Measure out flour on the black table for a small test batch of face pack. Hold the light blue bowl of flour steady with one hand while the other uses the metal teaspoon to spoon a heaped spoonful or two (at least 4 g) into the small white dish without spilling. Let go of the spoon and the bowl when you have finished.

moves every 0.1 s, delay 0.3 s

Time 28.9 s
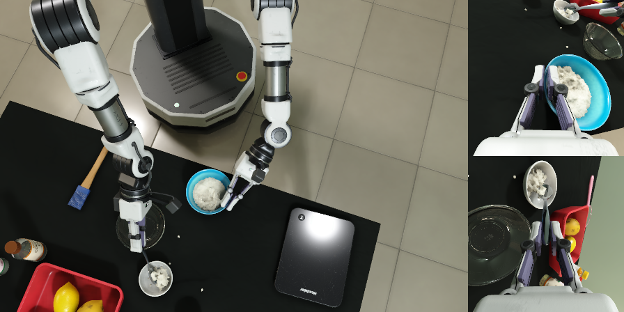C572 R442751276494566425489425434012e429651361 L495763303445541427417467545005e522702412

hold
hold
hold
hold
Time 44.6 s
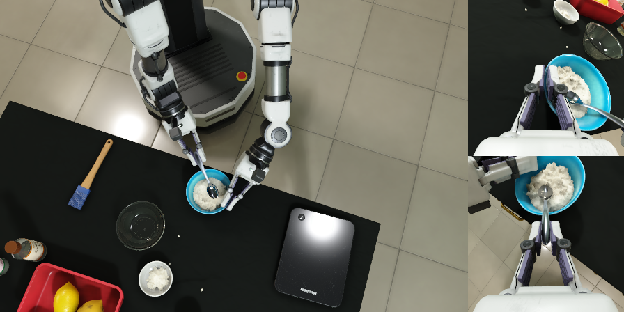C572 R476759332537568437408518466012e456644376 L495763303445541427417467545005e522702412

hold
hold
hold
hold
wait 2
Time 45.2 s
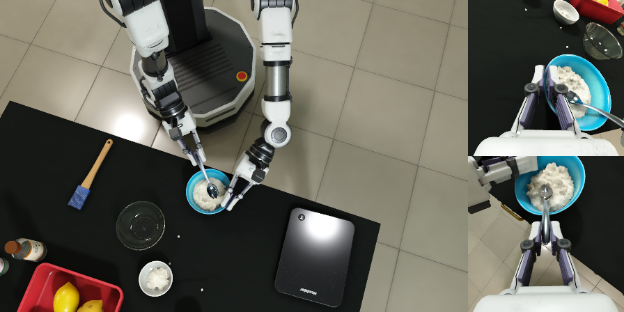C572 R476759332537568437408518466012e456644376 L495763303445541427417467545005e522702412

hold
hold
hold
R500499501500500500524 L500498503500500500520
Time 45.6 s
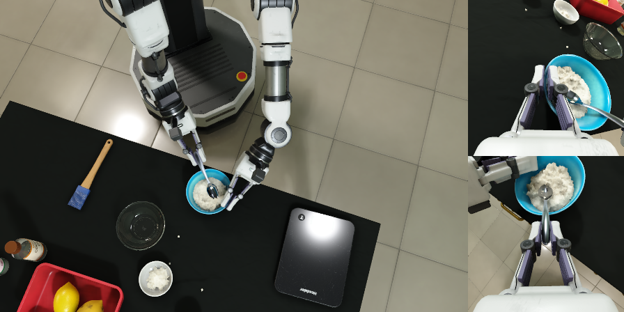C572 R476759332537568437408518466012e456644376 L495763303445541427417467545005e522702412

hold
L500498504
hold
R500496503 L501496504499500500500
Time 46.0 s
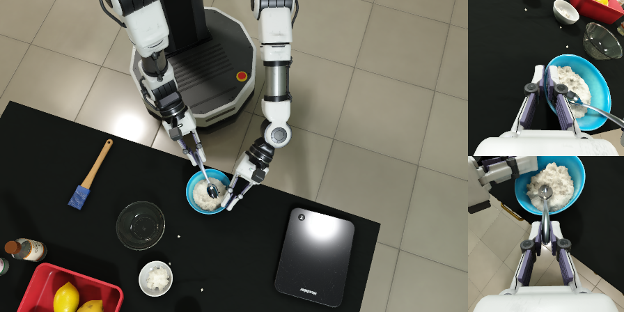C572 R476759332537568437408518466015e456644376 L495763303445541428417467545005e522703412

R498491506 L502493506
R496486509 L505488508
R495483509 L509483510
R496483503502500496500 L514478514504500497500
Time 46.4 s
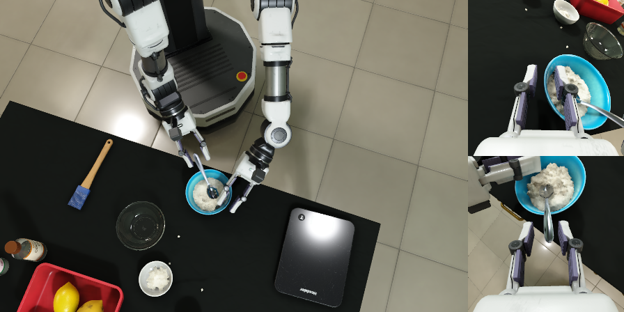C572 R476759332537568437408519466036e456643376 L496763303445541427417467545026e522702412

R497487490507499489500 L521473523510500493500
R497490478510497483500 L528468531514500491519
R495492470511493481500 L533465538516498490500
R495493468509489483500 L533466539515497491500
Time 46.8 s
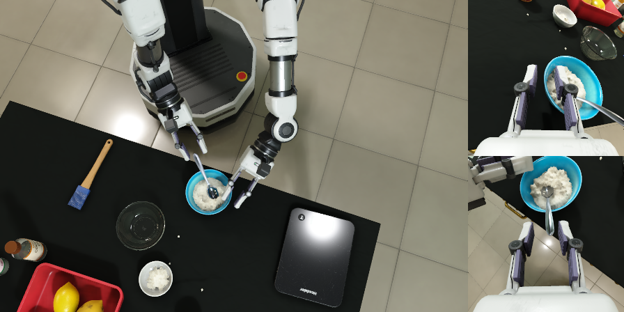C572 R474753335538568438408521467036e454637378 L499757306446543428416468544026e524687409

R494495469505486489500 L528471534512497493500
R495497470501484496500 L521480525509498495500
R495499471498483501500 L512490513505499498500
R495501471496483505500
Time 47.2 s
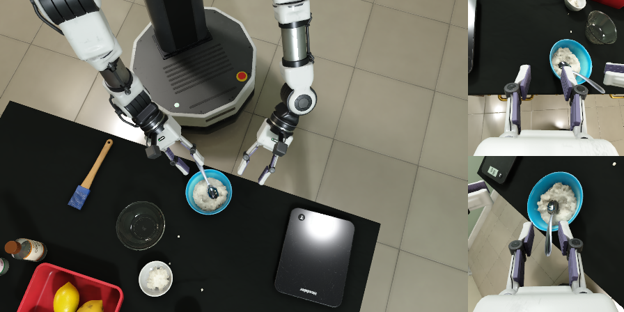C572 R473750323559564452420547463036e430638366 L512744319455562436411472535045e524655411

R494502473494484509500
R495501477493486510500
R496500484494489509500
R498500491495493507500 L500499503
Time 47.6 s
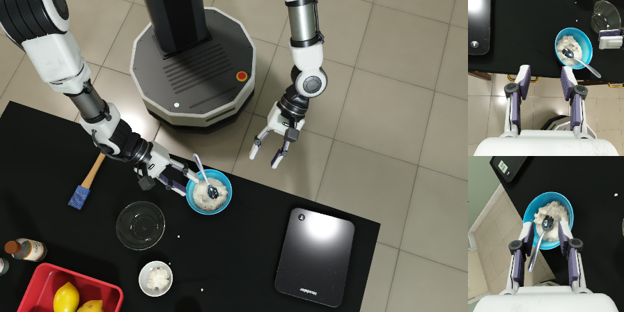C572 R470750311570564467431547445036e417644360 L518739325459569440409473531045e525646413

R499499497
R500499500
hold
hold
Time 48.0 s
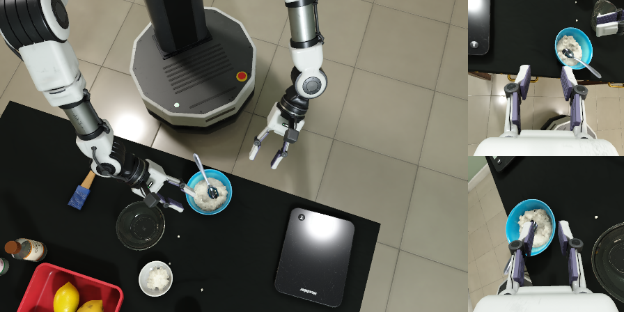C572 R468750303566570473436534431036e417647359 L518739325459569441409473531045e525646413

hold
hold
R501499503 L500498503
hold
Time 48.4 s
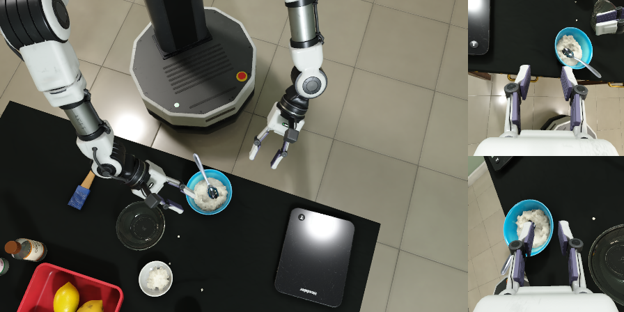C572 R468750302566570473436533430036e417647359 L518739325459569441409473531045e525646413

hold
hold
hold
hold
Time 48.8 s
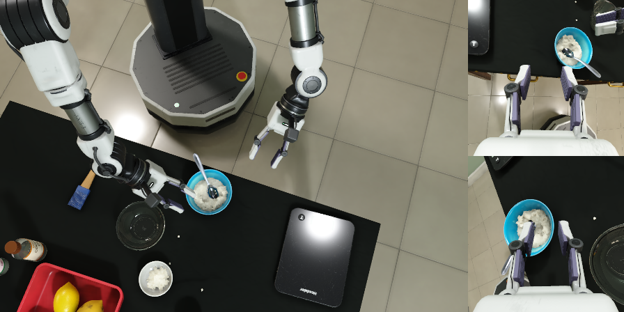C572 R468751302566570472436533430036e417647359 L518738326459569441409473531045e525646413

R502506501500499500496
R503513499
R504519498 L501499502
R505520497
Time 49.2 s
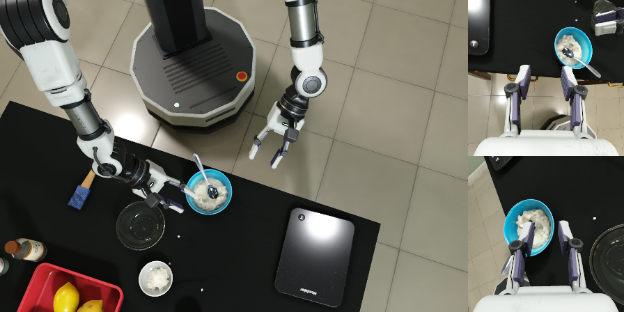C572 R468751302566570472436533430036e417647359 L518739326459569441409473531045e525646413

R505517498
R505511500499500501493
R505508501
R506506500500500500490
